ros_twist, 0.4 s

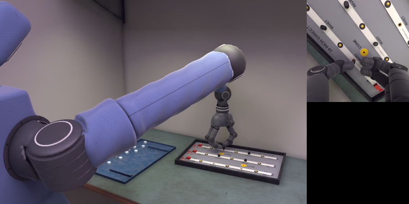R 961 -384 31, -1 0 -100, -71 70 0, 15, tips 0 -20 158, 15 18 160, -15 17 160. Base. Camera -411 -719 635, 86 44 -26, 44 -90 -3

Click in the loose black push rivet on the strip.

twist: {linear: {x: -0.004, y: -0.001, z: -0.032}, angular: {x: 0.00, y: 0.00, z: 0.00}}
gripper: {position: 0.016}
thumb: {thumb_x: 0.000, thumb_y: 0.002, thumb_z: -0.001}
index: {index_x: 0.000, index_y: 0.000, index_z: 0.000}
middle: {middle_x: 0.000, middle_y: 0.000, middle_z: 0.000}
cmd_vel: {linear: {x: 0.000, y: 0.000}, angular: {z: 0.000}}
